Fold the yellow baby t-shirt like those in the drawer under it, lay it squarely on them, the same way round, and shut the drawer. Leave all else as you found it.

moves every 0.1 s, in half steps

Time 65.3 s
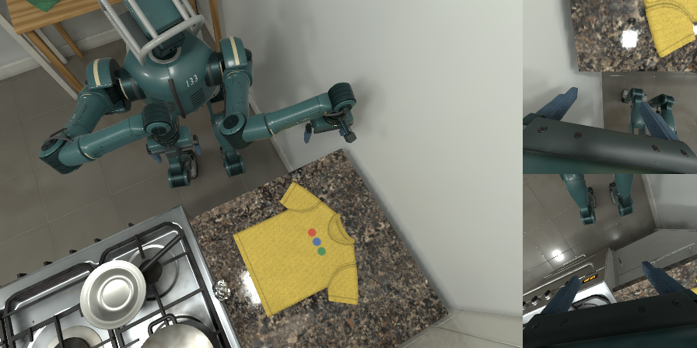C569 R437711346500600501597500524110e368683334 L552718367501600500403501477110e482692358

hold
B498498502
B493492508
B487485515
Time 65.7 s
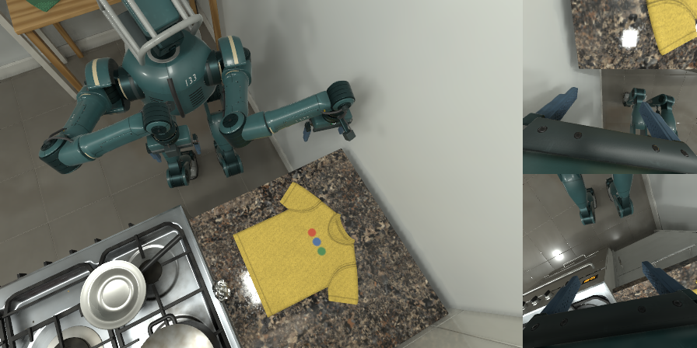C569 R436711347500600501597500525110e368683335 L550718370500600500403500476110e482692360

B481478522
B476472528
B472467532
B470465534
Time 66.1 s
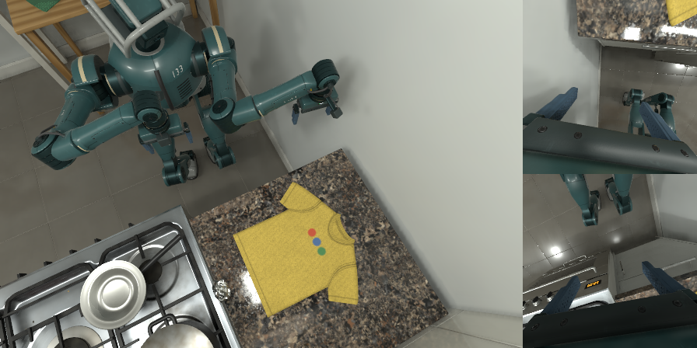C569 R428711356500600501594500533110e362683337 L541718388500600500405500468110e474692371

B470465535
B472467533
B476471529
B480476524
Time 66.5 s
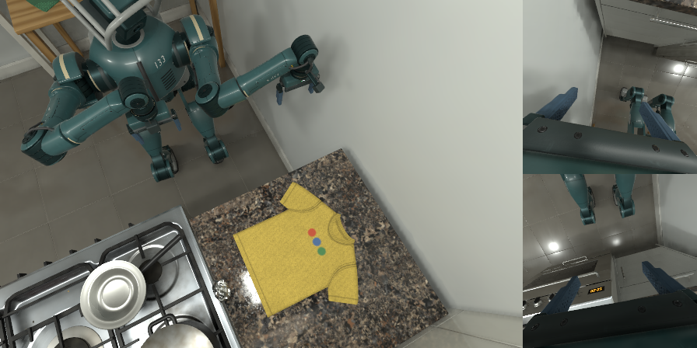C569 R419711364500600500591500542110e355683340 L528717407501600500409501459110e463692384

B485483518
B492490510
hold
hold
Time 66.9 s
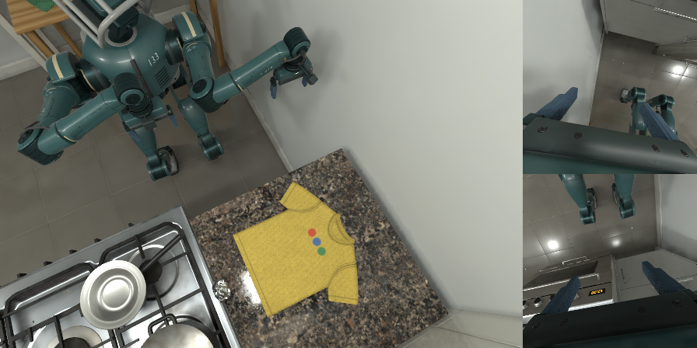C569 R417711366500600501590500544110e353683341 L524717412501600500410501457110e459692389

hold
hold
hold
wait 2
R500498500
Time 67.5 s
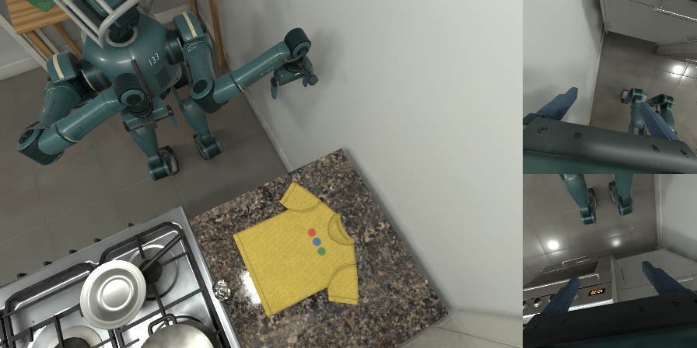C569 R417711366500600501590500544110e353683341 L525718412500600500410501457110e459692388

R500494500e500494500 Le498498499
R500488500e500488500 L500502500e499496497
R500482500e500482500 Le497492497
R500480500e500478500 Le497490497
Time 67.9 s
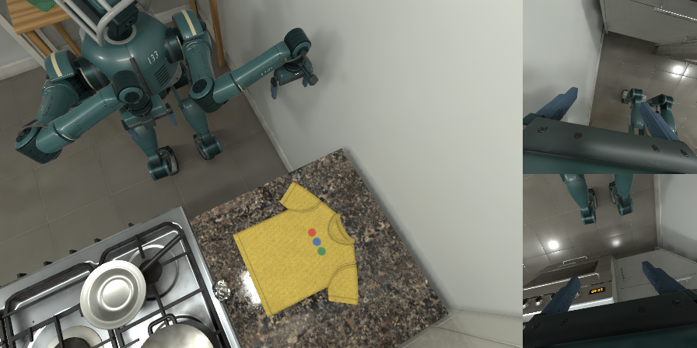C569 R417708366500600501590500544110e353680341 L525718412500600500410500457110e459691388

R500476500e500474500 Le495490496
R500470500e500470500 Le495488496
R500466500e500466500 Le495486496
R500464500e500464500 Le495484496
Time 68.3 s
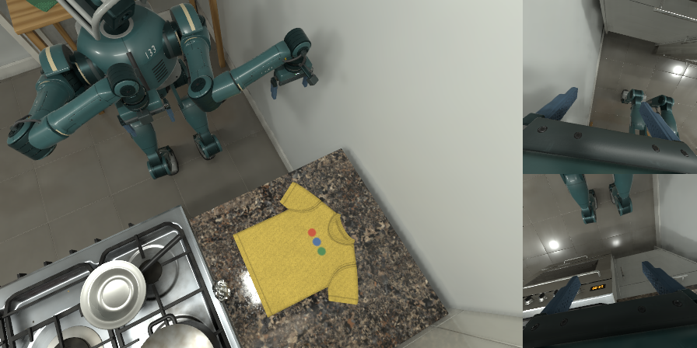C569 R417701366500600501590500544110e353674341 L525718412500600500410501457110e458688387

R500462500e500462500 Le495484496
R500458500e500460500 Le495484496
R500456500e502458501 Le495484496
R500456500e502458501 Le495482496
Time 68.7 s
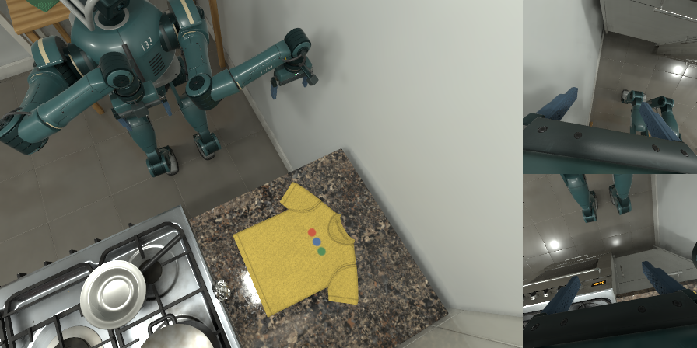C569 R417693366500600501590500544110e353666341 L525718412501600500410501457110e457685386

R500454500e502456501 Le495482496
R500454500e500456500 Le494480498
R500456500e500456500 Le494480498
R500458500e500456500 Le494480498
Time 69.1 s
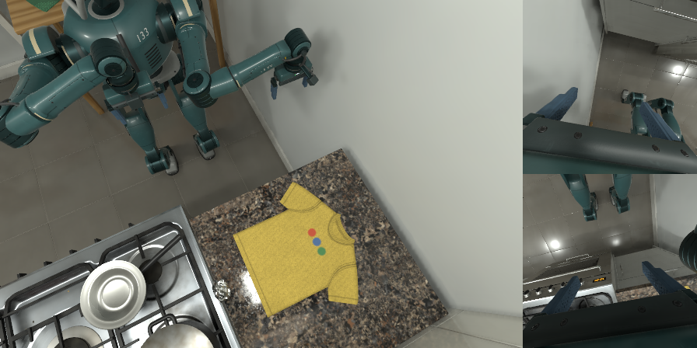C569 R417683366500600501590500544110e353656341 L525718412500600500410501457110e456681386

R500458500e500456500 Le494480498
R500460500e500458500 Le496478499
R500464500e498460499 Le496480499
R500468500e499464497 L500498500e496480500
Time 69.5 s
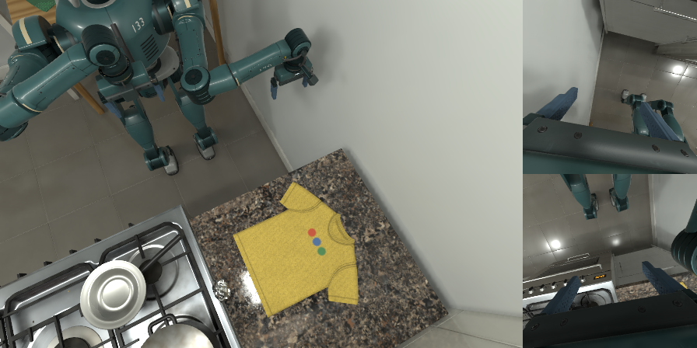C569 R417675366500600501590500544110e353647341 L525718412500600500410500457110e455676385

R500472500e499468497 Le496482500
R500474500e500474500 Le497486501
R500480500e500480500 Le498490499
R500482500e500484500
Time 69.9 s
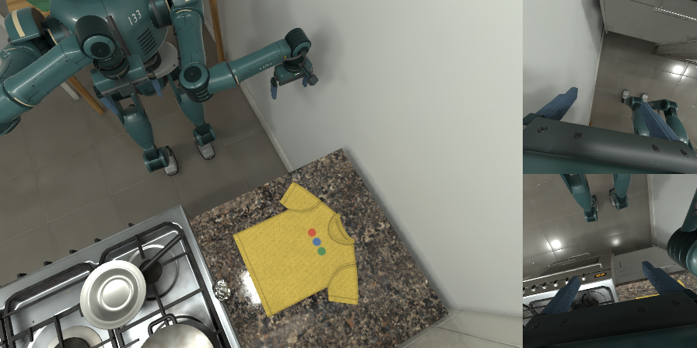C569 R417670366500600501590500544110e353642340 L525718412500600500410500457110e455673385

R500488500e500488500 L500498500
hold
R500498500
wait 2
L501500498500500500496
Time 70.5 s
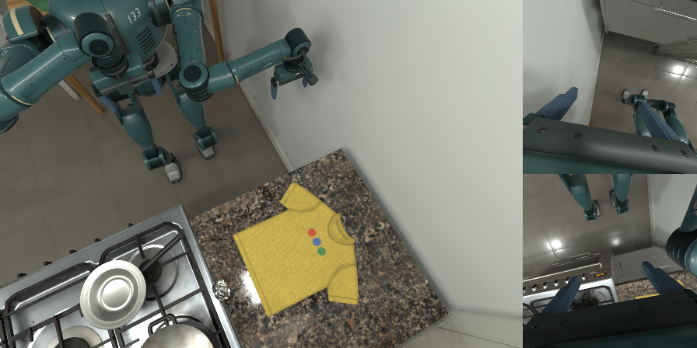C569 R417669366500600501590500544110e353640341 L525718412500600500410500457110e454672385

L500506489497498497500
L502512479494496493490
L500518472491496490500
L502522468488496487493e477518499
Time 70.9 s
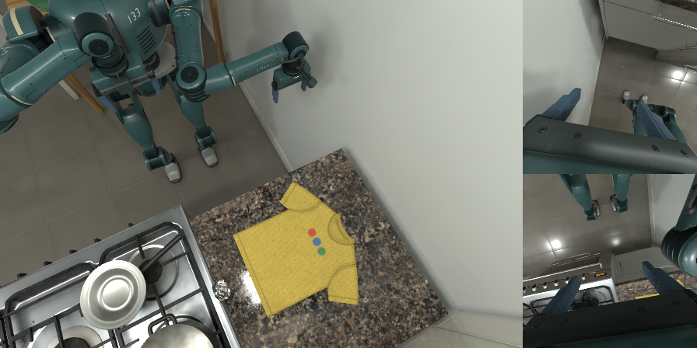C569 R417669366500600501590500544110e353640341 L525720408505600496411503455099e452673385

L504526463486494486500e474562505
L504524463486494486500e482608519
L500516474e493602523
L500506489e506572522
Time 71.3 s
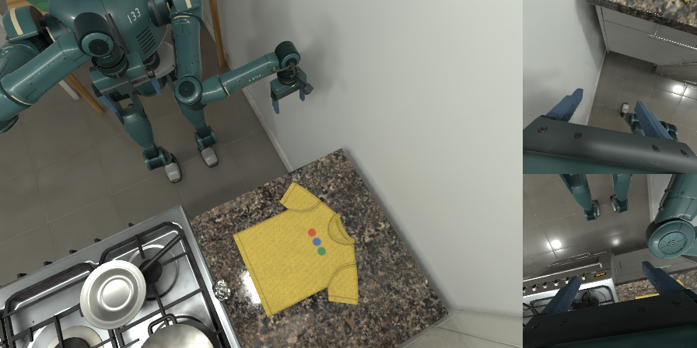C569 R417669366500600501590500544110e353640341 L525725401514598489413507451092e448690388

L501500498498500499500e513554520
L500500500498500499492e515552523
L501508487495498496500e502548522
L503520471489494489500e484542519
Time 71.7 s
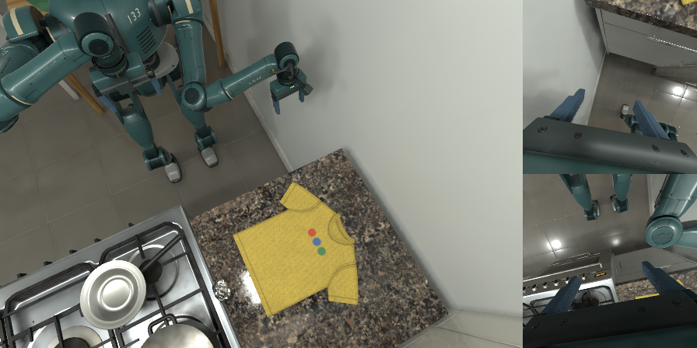C569 R417669366500600501590500544110e353640341 L525725400515598487413507451084e450701392

L501520470489496489500e483542521
L500510483e500546526
Le518546531
Le523544533
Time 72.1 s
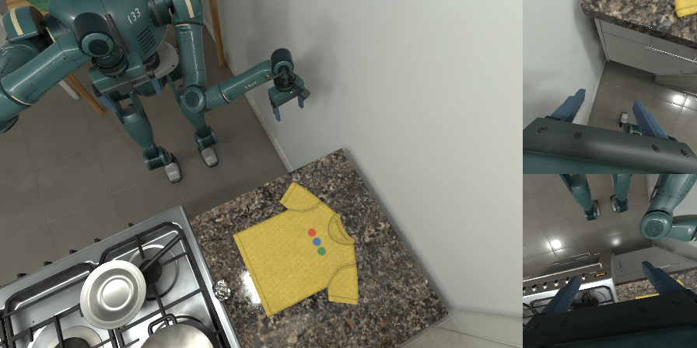C569 R417669366500600501590500544110e353640341 L526728396520597483415509449084e449711398

L501506492496498499491e510536528
L500516472490496492500e481524516
L501520466487494489500e470518512
Le487522516
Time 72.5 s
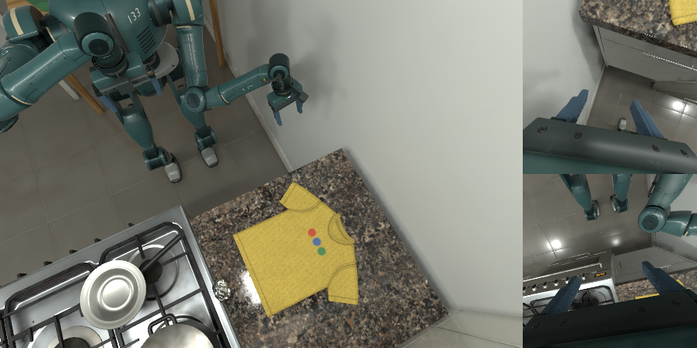C569 R417669366500600501590500544110e353640341 L526731392525595479416510446075e447717402

L501504496e508526523
L503506493497500497492e504524523
L502516473491496490500e481518516
L501524460486494486493e463518513
